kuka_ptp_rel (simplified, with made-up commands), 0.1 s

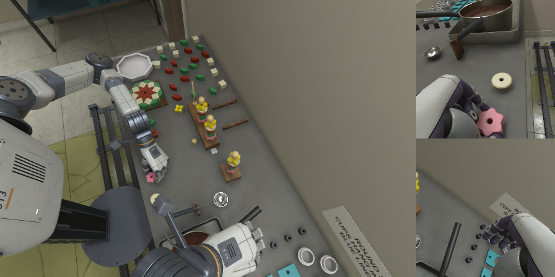R joints 100 52 -81 107 -104 78 -135, 575 -199 278, 0 0 -100, 98 20 0, 70, tips 15 5 124, 21 89 126, 4 90 126, -12 90 121, -28 92 108. L joints 38 53 -63 127 67 -51 22, 358 60 17, -31 -28 -91, -67 75 0, 22, tips 15 -20 125, 15 -70 126, 6 -44 74, -10 -40 66, -21 -39 59. Torso joints 665. Camera 536 -194 773, 7 44 -89, 98 -18 -1

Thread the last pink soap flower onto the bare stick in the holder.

R: GRIP(70.0)
L: PTP_REL {A1 1.29, A2 1.42, A3 1.23, A4 0.33, A5 3.10, A6 -0.70, A7 -1.05}
L: GRIP(5.4)
L: SET_thumb({thumb_x 0.6, thumb_y -1.3, thumb_z 0.0})
L: SET_index({index_x 0.3, index_y 1.4, index_z -0.5})
L: SET_middle({middle_x 0.0, middle_y 0.0, middle_z -1.0})
L: SET_ring({ring_x 0.0, ring_y 0.1, ring_z -1.5})
L: SET_little({little_x 0.4, little_y 0.0, little_z -1.5})
